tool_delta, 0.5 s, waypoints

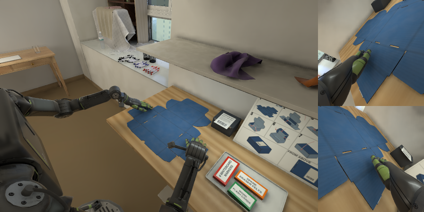R 169 666 440, 2 100 4, 37 -5 93, 30, tips 56 104 74, 26 144 97, 4 155 100, -18 145 98, -39 121 88. L -144 666 769, 5 100 2, -94 6 -33, 30, tips 55 -104 74, 27 -143 95, 4 -155 100, -18 -145 98, -40 -121 88. Base. Camera 1518, 0 61 79, 100 -1 0

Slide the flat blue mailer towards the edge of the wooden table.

R540435498502500500499t501500500i503500497m501498502r500500501l499502497 L523572496499500500498i500501502m501502503r500501500l500500499 B500500500
